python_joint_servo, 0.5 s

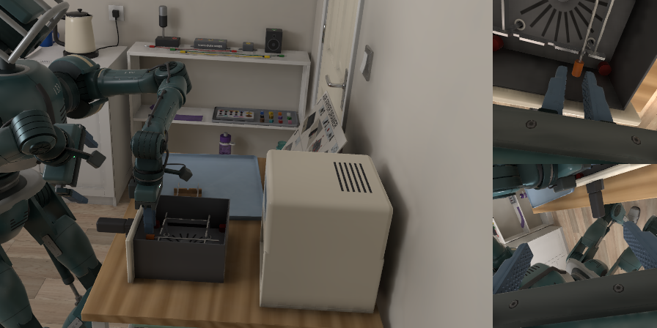R joints 92 59 -67 100 -46 87 -149, 409 -172 1079, -14 70 -70, 27 -65 -71, 110. L joints 103 7 -106 83 105 -77 -83, 461 -30 887, 0 -1 -100, 42 -91 1, 20. Torso joints 313. Base. Camera 1090 -910 1587, -36 82 -44, 90 43 5
right.servo_j([1.601, 1.037, -1.170, 1.753, -0.811, 1.519, -2.605])
right.gripper.move(0.110)
left.servo_j([1.799, 0.121, -1.849, 1.442, 1.838, -1.349, -1.447])
left.gripper.move(0.020)
torso.move(0.313)
base.move(0.000, 0.000, 0.000)

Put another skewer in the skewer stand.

left.servo_j([1.923, 0.401, -1.913, 1.685, 1.877, -1.333, -0.977])
